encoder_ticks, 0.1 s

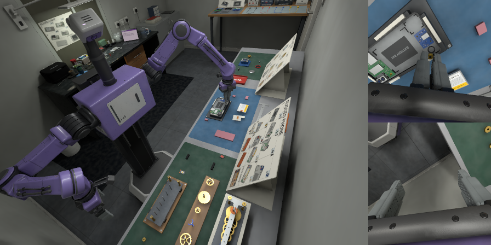R joints 148 99 43 127 43 130 -91, 368 -390 142, 0 0 -100, 97 -25 0, 94. L joints 150 30 -25 100 -4 -48 -47, 432 508 63, 0 0 -100, 58 81 0, 9. Torso joints 712. Base. Camera 836 -328 801, -50 49 -71, 79 60 -14
3737,3175,2534,3495,2541,3522,1018,94,3756,2393,1768,3185,2003,1505,1508,9,712,0,0,2048

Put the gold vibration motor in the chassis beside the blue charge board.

3736,3176,2534,3495,2540,3523,1017,94,3740,2400,1770,3185,1990,1528,1495,8,712,0,0,2048
